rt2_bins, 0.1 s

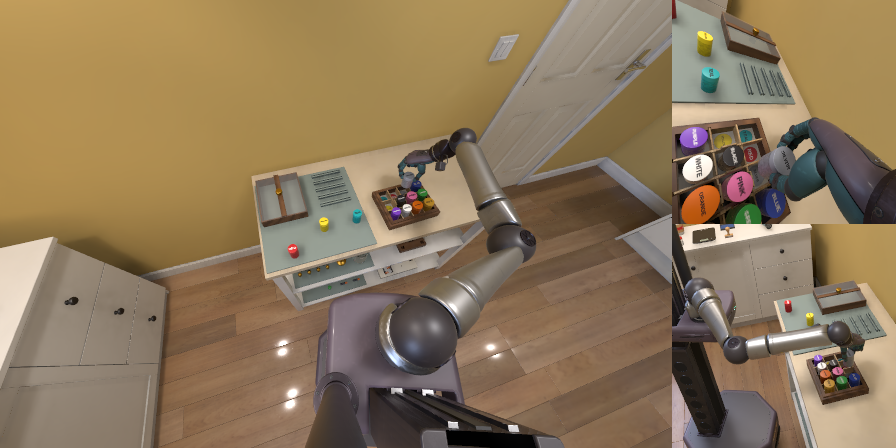R 655 -112 131, -1 0 -100, 45 89 -1, 33, tips 15 22 124, 24 70 125, 7 70 125, -10 42 56, -22 42 51. Base. Camera 11 155 812, 51 2 -86, 4 -100 0

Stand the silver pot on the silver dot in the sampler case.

0 129 127 126 128 128 128 206 128 128 128 128 128 128 128 128 128 128 128 128 128 128 128 128 128 128
